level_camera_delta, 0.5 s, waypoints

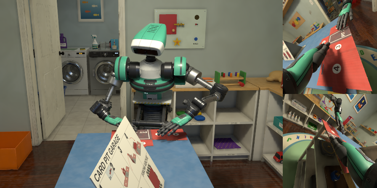R -111 640 1472, 29 95 -14, 86 -32 -40, 29, tips 55 104 74, 27 143 97, 4 154 102, -18 144 98, -40 121 88. L 177 603 1374, -16 99 -3, 90 16 41, 30, tips 55 -104 75, 27 -144 97, 4 -153 102, -18 -145 98, -39 -121 87. Camera 1366, 0 26 97, 100 0 0

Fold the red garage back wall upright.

R502521499492500499499t500501500i500500500m500500500r500501500l500502497 L488526406498525514499t500500500i499500500m500500500r500499499l500498497
